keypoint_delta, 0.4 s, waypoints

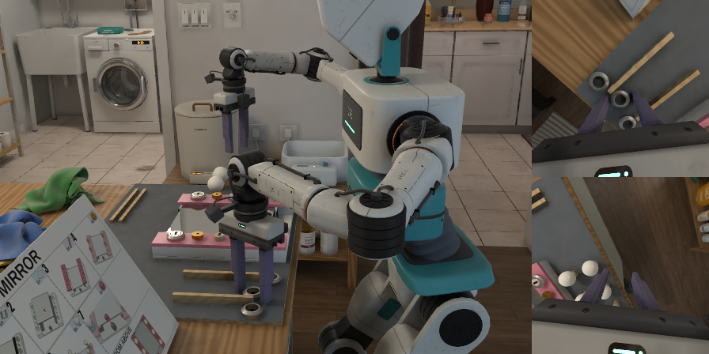R -97 532 1699, 0 100 0, 63 0 77, 54. L -39 629 1042, 0 100 0, -76 0 65, 57. Base. Camera 651, -1 35 94, 100 2 0

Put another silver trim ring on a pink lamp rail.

R500500500500500500500500500 L500501500516500486484500514 B500500500
